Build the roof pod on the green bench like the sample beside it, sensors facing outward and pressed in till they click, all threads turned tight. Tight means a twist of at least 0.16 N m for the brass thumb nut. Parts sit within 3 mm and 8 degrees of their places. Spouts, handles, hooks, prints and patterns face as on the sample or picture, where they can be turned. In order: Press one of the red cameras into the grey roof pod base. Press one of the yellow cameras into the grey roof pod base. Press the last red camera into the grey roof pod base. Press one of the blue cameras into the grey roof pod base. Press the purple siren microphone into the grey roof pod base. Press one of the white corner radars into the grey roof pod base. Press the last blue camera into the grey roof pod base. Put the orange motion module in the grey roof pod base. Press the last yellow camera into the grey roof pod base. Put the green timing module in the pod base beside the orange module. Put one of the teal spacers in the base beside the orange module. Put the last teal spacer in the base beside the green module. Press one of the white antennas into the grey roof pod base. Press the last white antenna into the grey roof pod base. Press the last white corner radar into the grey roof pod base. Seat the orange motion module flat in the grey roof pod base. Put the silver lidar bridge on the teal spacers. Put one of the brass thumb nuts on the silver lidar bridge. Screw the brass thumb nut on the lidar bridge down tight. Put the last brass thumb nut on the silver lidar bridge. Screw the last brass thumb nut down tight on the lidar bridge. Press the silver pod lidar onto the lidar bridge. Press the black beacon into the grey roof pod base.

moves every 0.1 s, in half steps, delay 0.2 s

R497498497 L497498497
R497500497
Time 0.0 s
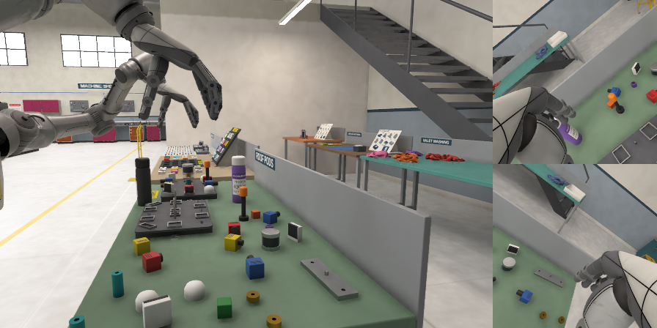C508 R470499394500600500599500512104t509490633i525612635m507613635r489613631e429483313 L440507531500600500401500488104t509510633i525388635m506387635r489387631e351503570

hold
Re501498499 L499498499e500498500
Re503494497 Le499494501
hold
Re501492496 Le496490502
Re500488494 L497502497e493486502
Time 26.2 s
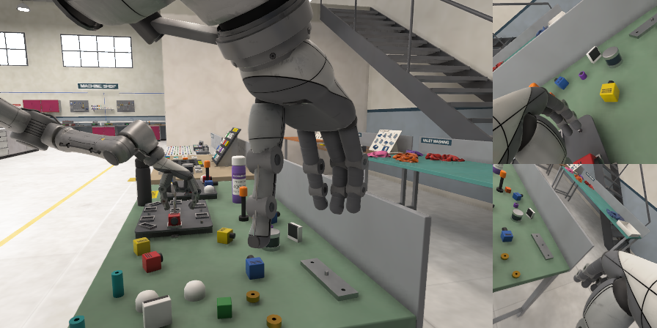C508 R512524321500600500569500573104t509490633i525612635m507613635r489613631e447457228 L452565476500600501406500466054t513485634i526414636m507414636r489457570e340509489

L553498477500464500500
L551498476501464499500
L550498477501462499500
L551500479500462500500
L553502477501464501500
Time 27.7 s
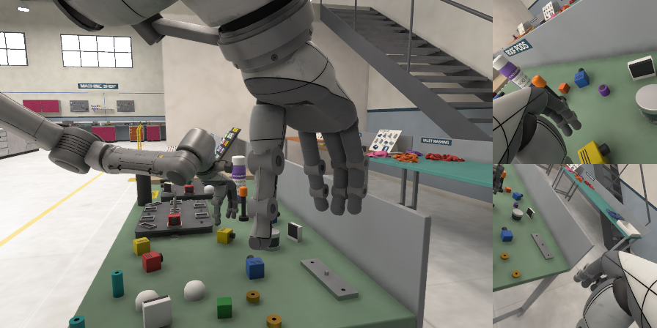C508 R512524320500600500569500573104t509490633i525612635m506613635r489613631e447457228 L485570463499600500458500409053t513484634i526414636m507414636r489457571e387522458

L499530501t501496500i500505500m500505500
L497540500t501495500
L497538503i500506500m500505500
L497528503t501496500i500506500m500505500
L497518500t501496500i500506500m500505500
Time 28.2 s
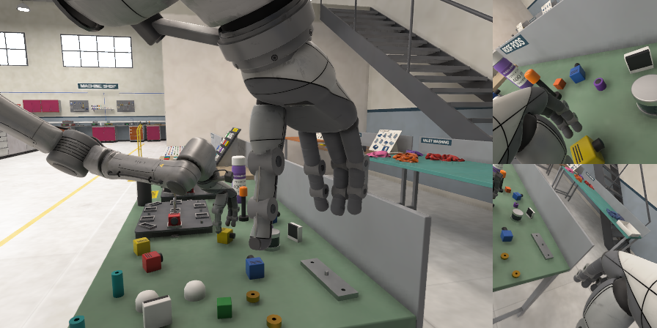C508 R512524320500600500569500573104t509490633i525612635m507613635r489613631e447457228 L485577463499600500458500409045t514480634i526419636m507419635r489457571e386524456

Li500506500m500505500
L497502500t501496500i500506500m500505500
Li500506500m500505500
Lt500501500i500501499m500506500
Lt500496499i499504499m500502499
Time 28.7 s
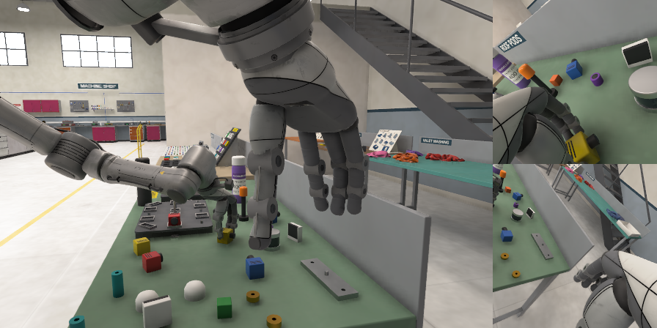C508 R512524320500600500569500573104t509490633i525612635m507613635r489613631e447457228 L486581463500600500458500409032t514476634i526428636m507427636r489457571e386525455

Lt501486497i499508498m499505498r500499497
Lt502477494i499511497m499508496r500500497
Lt502476494i499512497m499509496r500500497
L497498500t502476494m500510496r500500497
Lt502477494r500500497
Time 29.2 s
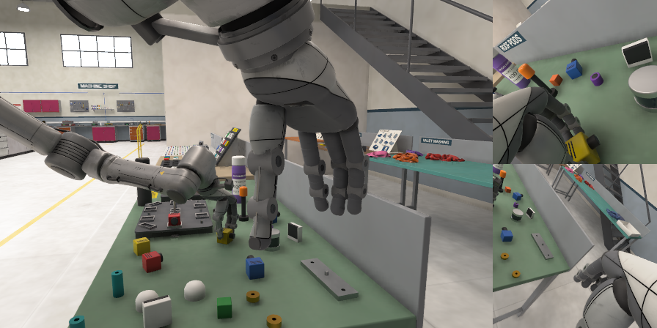C508 R512524320500600500569500573104t509490633i525612635m506613635r489613631e447457228 L485581463499600500458500409029t514475634i526429636m506429635r489457568e386525455

Lt502477494r500500497
Lt502477494r500499497
L497496500t502474493i497514496m499511496r500499497
L496486502499502499500t503472491i497515495m499512495r500499497
L495474503499506499500t503471491e497488516
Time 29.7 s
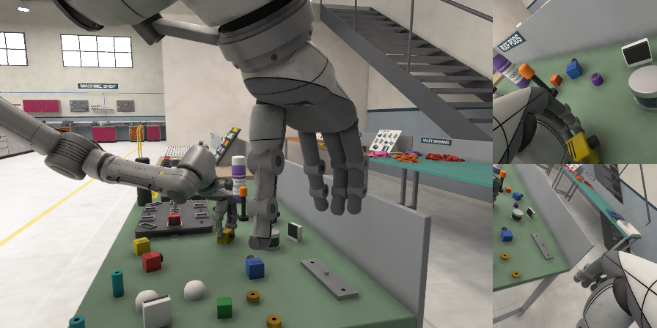C508 R512524320500600500569500573104t509490633i525612635m507613635r489613631e447457228 L485581463500600500458500409029t514474634i526429636m507429635r489456563e386525455

L485464508500514500500t502471491r500499498e485486532
L474460511500524500500t502472491e468488544
L468466515500532500500t502472491r500498499e458488551
L467472516500536500500t502472491
L466474518500536500500t502472491
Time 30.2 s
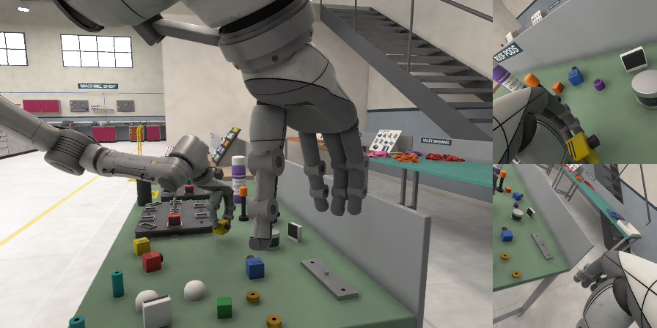C508 R512524321500600500569500573104t509490633i525612635m506613635r489613631e447457228 L481573465500600500443500418029t515474634i525429636m507429635r489454560e379523464

L464474516499536499500t502472491
L464476516497538500500t502472491
L464478516499538501500t502472491
L464478516500536500500t502472491
L466478518499536499500t502472491
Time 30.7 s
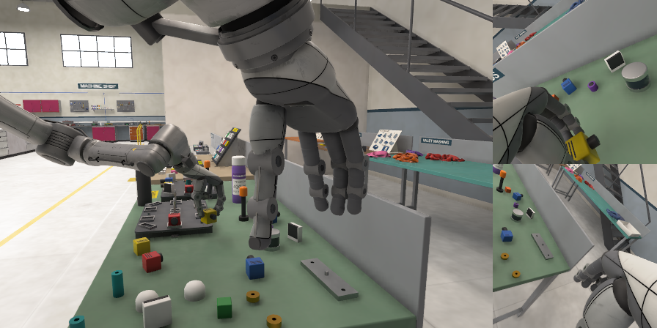C508 R512524320500600500569500573104t509490633i525612635m507613635r489613631e447457228 L473567468500600500420500440029t515474634i525429636m507429635r489453560e367519475

L466480518499536499500t502472491e456462541
L464482516500536500500t502472491
L464480516499536501500t502472491
L464482516497538500500t502472491
L466486518499538499500t501472491
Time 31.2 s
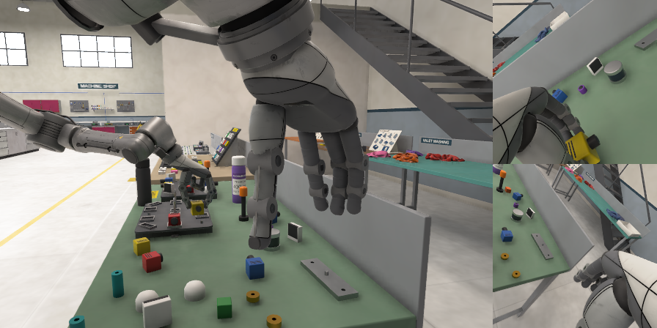C508 R512524321500600500569500573104t509490633i525612635m506613635r489613631e447457228 L463562473500600501404500473029t515474634i525429636m507429635r489453560e352509488

L466492518500536500500t501472491
L466496518499536501500t501472491
L464498516499536501500t501472491
L464498516499536501500t501472491
L467498516499538501500t501472491
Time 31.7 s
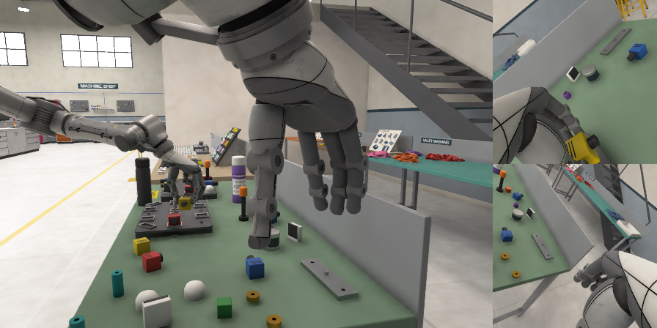C508 R512524321500600500569500573104t509490633i525612635m506613635r489613631e447457228 L455561477500600500400500504029t515474634i525429636m507429635r489453560e344500493

L467498516500538500500t501472491
L466498518499536499500t501472491
L464496516497536500500t501472491
L465496515499536501500t501472491
L465498515501536501500t501472491
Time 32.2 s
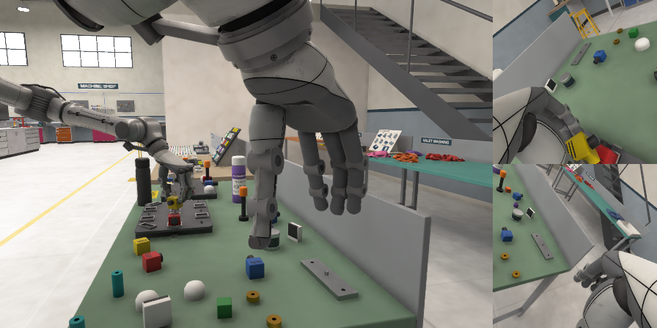C508 R512524321500600500569500573104t509490633i525612635m506613635r489613631e447458228 L445561481500600500409500542029t515474634i525429636m507429635r489453560e338488498

L465498515500536500500t501472491
L465498515499538501500t501472491
L467498516499538501500t501472491e508496500
L465502515499538501500t500472491
L465504515501536501500t500472491
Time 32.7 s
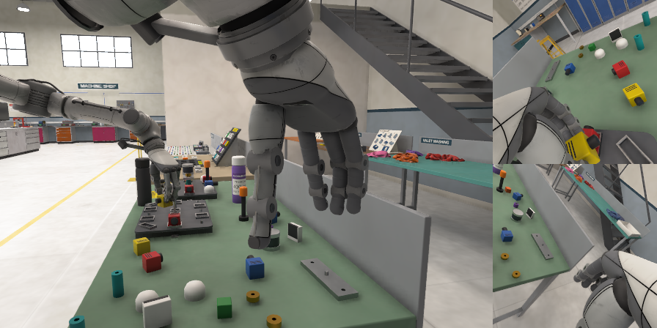C508 R512524321500600500569500573104t509490633i525612635m507613635r489613631e447458228 L437561485500600500426500567029t515474634i525429636m507429635r489453560e336485498

L465508515501536501500t500472491m500512496
L465512515499538501500t500472491
L465514515499538501500t500472491
L465516515501536501500t500472491m499512495
L468514515501534501500t500472491
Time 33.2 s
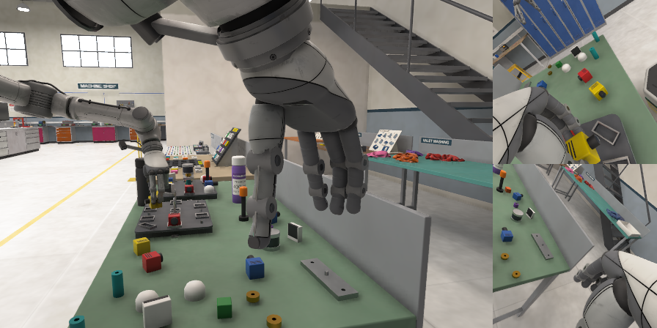C508 R512524321500600500569500573104t509490633i525612635m507613635r489613631e447457228 L428563489501600500454501589029t515474634i525429636m507429635r489453560e337486498

L471512512500530503500t500472491
L479512508499522501500t500472491
L488510505500514500500t500472491
L493504502t500472491
Lt500472491
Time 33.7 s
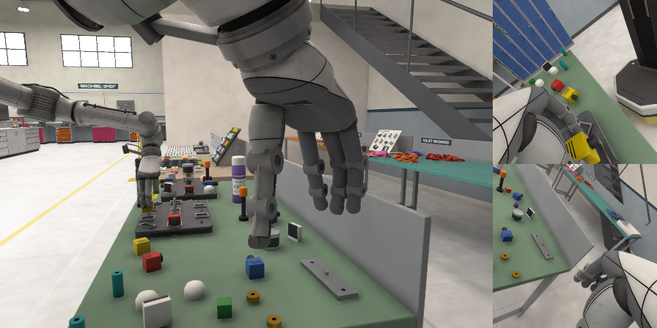C508 R512524321500600500569500573104t509490633i525612635m507613635r489613631e447457228 L421568492500600499480501598029t515474634i525429636m507429635r489453560e340490497

L499496499501500501500t500472491
L499496499t500472491
L499500499t500472491
L497512497500498500500t500472491
L497522497497496500500t500472491
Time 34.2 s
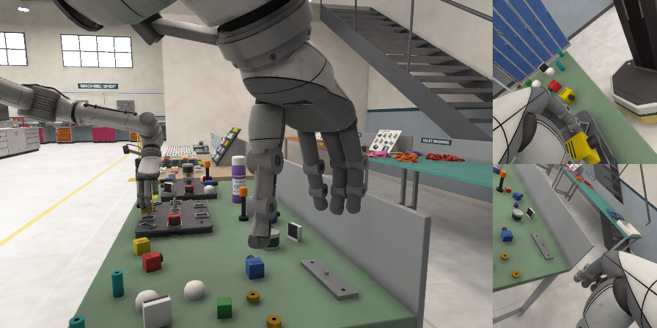C508 R512524321500600500569500573104t509490633i525612635m507613635r489613631e447457228 L421568493500600500480500598029t515474634i525429636m507429635r489453560e340490497

L499522499t500472491e510508495
L499516499t499472491
L497512500t499472491
L499510499t499472491
L499504499501500499500t499472491
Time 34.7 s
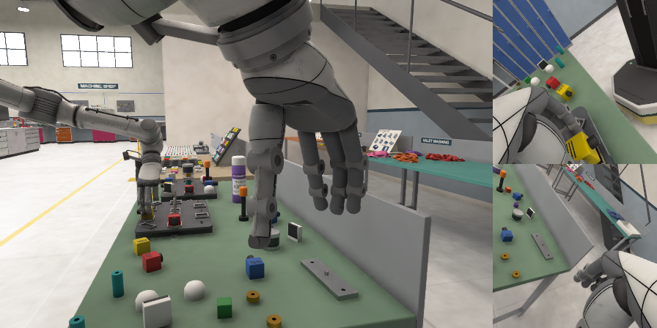C508 R512524321500600500569500573104t509490633i525612635m507613635r489613631e447457228 L421573492499600499479501598029t515474634i525429636m507429635r489453560e342492496

L499500499t499472491
Lt499472491
Lt499472491
Lt500467488i498518494m499514494
Lt502460484i497522492m499518492
L497502500t502459483m499519492
L497508500t502459483
L499514499t502459483
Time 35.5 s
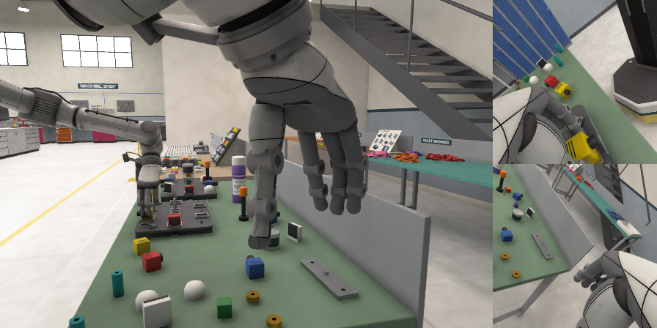C508 R512524321500600500569500573104t509490633i525612635m506613635r489613631e447458228 L421574492500600499479501598028t515474634i526429636m507429635r489453560e342492496

L499520499t502459483
L499526499t501459483
L499532499t505459483i497523492m499520491
L499536499t505459483m499519491
L497536500t505458483
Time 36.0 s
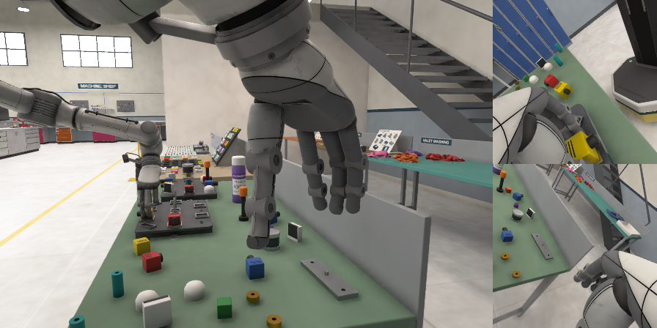C508 R511523320500600500569500573104t509490633i525612635m506613635r489613631e447458228 L421575492500600500478500598028t515474634i525430636m507429635r489453560e342493496

L497536500t505458483i497522492
Lt505458483
Lt505458483
L497534500t505458483
L497524500t505458483
L497512500t505458483
L497502500t505458483
